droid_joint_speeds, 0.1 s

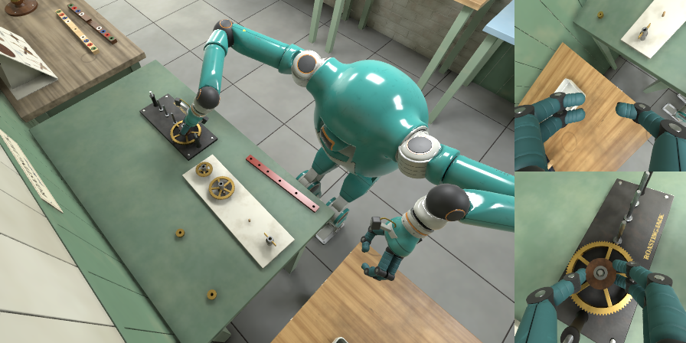R joints 91 93 -61 119 -115 94 16, 516 -424 58, 31 -45 -84, -83 -55 -1, 33, tips 0 -25 145, 12 25 146, -12 25 146. L joints 105 120 -47 130 -73 75 -96, 433 339 232, 53 -8 -84, -67 -66 -35, 38, tips 0 28 130, 12 -27 130, -12 -27 130. Torso joints 378. Base. Camera 744 322 956, -31 -40 -86, -79 62 0

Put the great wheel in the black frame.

[-0.02, 0.05, 0.01, 0.05, -0.01, -0.08, -0.10, 0.70, 0.000, -0.019, 0.001, 0.000, 0.015, 0.000, 0.000, 0.015, 0.000, 0.00, 0.00, 0.00, 0.00, 0.00, 0.00, 0.00, 0.70, 0.000, 0.000, 0.000, 0.000, 0.000, 0.000, 0.000, 0.000, 0.000, 0.000, 0.000, 0.000, 0.00]
